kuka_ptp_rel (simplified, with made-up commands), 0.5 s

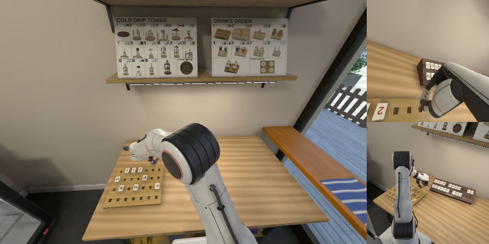R joints -39 27 106 -72 49 98, 612 296 103, 8 2 -100, 89 -45 6, 17, tips 21 40 177, 21 94 178, 9 63 90, -14 59 81, -31 59 73. Torso joints 520. Base. Camera 30 152 805, 82 -6 -56, -7 -100 0

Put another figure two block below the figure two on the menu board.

PTP_REL {A1 9.88, A2 3.75, A3 -8.88, A4 5.25, A5 21.58, A6 14.67}
GRIP(2.0)
